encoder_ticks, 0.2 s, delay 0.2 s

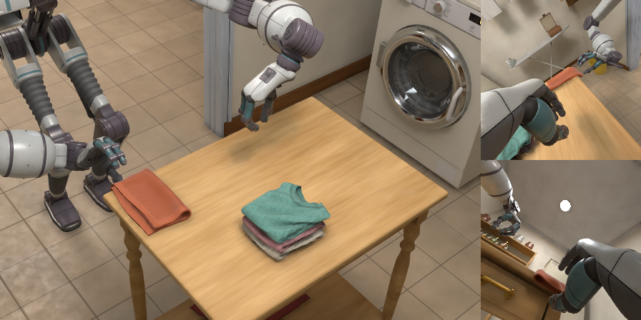R joints 85 51 -98 117 -78 -90 115, 694 -151 784, 100 1 -8, 8 0 100, 59, tips 21 18 153, 30 98 154, 6 98 155. L joints 114 32 -55 65 101 -92 -58, 886 178 939, 0 0 -100, -1 100 0, 20, tips 21 -38 153, 30 -79 154, 6 -79 154. Torso joints 282. Base. Camera 1979 -774 2073, -58 47 -66, 61 79 3
3018,2627,929,3378,1155,1023,3357,59,21,18,153,30,98,154,6,98,155,3348,2416,1417,2782,3194,1002,1389,20,21,-38,153,30,-79,154,6,-79,154,282,0,0,2048

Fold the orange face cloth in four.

3021,2621,936,3366,1162,1032,3362,60,21,17,153,30,98,154,6,98,155,3348,2416,1417,2782,3194,1002,1389,21,21,-38,154,30,-78,154,6,-78,154,282,0,0,2048
